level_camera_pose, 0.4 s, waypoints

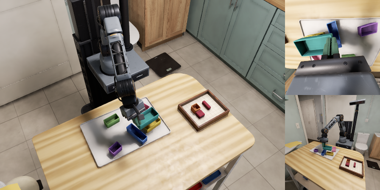R -24 944 630, 23 94 -26, -79 2 -61, 2. Base. Camera 1930, 0 77 64, 100 0 0
R494736408523594474421502439002 B500500500

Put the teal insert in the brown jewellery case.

R530736417521594473418502443000
